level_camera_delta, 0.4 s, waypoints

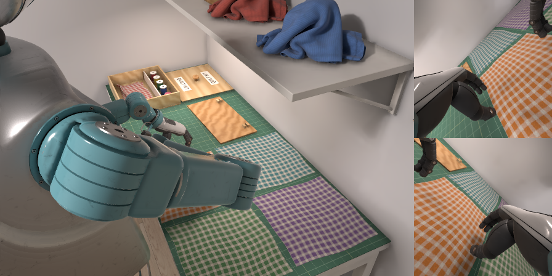R -56 733 735, -2 100 0, 93 2 38, 45, tips 15 17 124, 21 77 125, 4 78 125. L -133 733 925, -2 100 0, -93 -2 -38, 46, tips 15 -16 125, 21 -77 125, 4 -77 125. Base. Camera 1587, -2 59 80, 100 4 0

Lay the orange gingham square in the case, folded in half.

R504532493499501498501t500500500i500500500m500500500 L505532495500500497501t500500500i500500500m500500500 B500500500
